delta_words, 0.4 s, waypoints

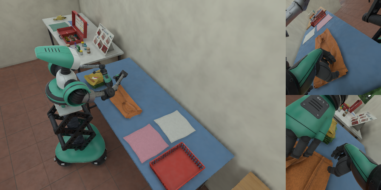R -175 1335 1534, -1 100 2, -54 -2 84, 34, tips 15 22 125, 21 71 125, 4 71 125, -13 72 122, -28 75 109. L -285 1338 1456, 1 100 -3, -59 3 81, 34, tips 15 -23 124, 21 -72 126, 4 -71 125, -13 -72 122, -28 -74 109. Base. Camera 1395, 5 70 71, 100 -7 0

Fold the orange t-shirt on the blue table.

R down 39 tipnear 2 tipright 2 open 1t500500500i500500500m500500500r500500500l500501500 L left 1 down 38 near 1 tipnear 2 tipright 1 open 1t499500500i500500500m500501500r500500500l500500500 B500500500
